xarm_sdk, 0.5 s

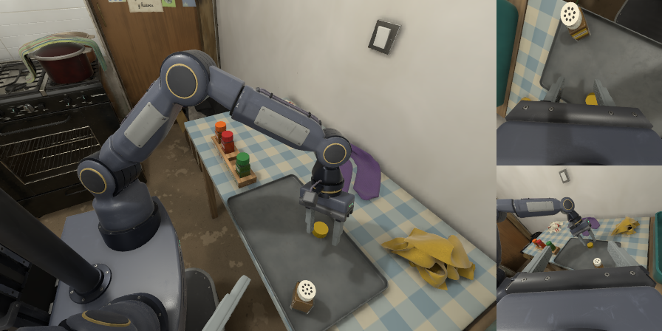R 319 -266 1166, 71 64 -28, 60 -77 -24, 110. L 531 -95 947, -5 -36 -93, -47 83 -30, 57. Base. Camera 264 -300 1453, 23 67 -70, 95 -32 1
right.set_servo_cartesian([319.4, -265.8, 1166.2, -139.0, -68.3, -1.0])
right.set_gripper_position(850)
left.set_servo_cartesian([531.0, -94.7, 946.9, -162.4, -12.1, -154.2])
left.set_gripper_position(439)
base.move(0.0, 0.0, 0.0)

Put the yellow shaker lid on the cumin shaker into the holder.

right.set_servo_cartesian([319.4, -265.9, 1166.1, -139.0, -68.4, -0.9])
left.set_servo_cartesian([586.4, -38.1, 880.1, -179.6, -0.1, -186.3])
base.move(-0.2, 0.0, 0.0)
